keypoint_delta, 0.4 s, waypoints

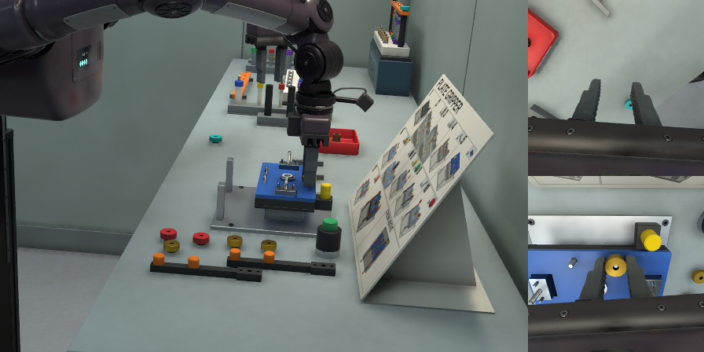R 108 442 1341, 0 100 0, 3 0 -100, 24. L 34 344 1728, 0 100 0, -83 0 -56, 36. Base. Camera 525, 2 32 95, 100 -6 0

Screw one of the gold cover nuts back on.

R500500501505500477496500524 L501500500499500501499500501 B501500500
